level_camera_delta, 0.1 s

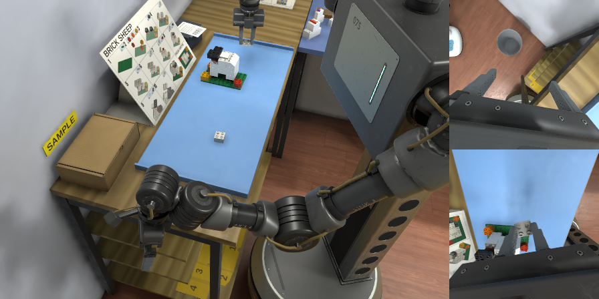R 108 797 1272, 0 100 0, 100 0 0, 31. L -161 814 429, -24 97 -5, -19 0 98, 110. Base. Camera 927, 2 75 67, 100 -3 0

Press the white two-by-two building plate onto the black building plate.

R451479470500517500469 L500501500500500500500 B500500500
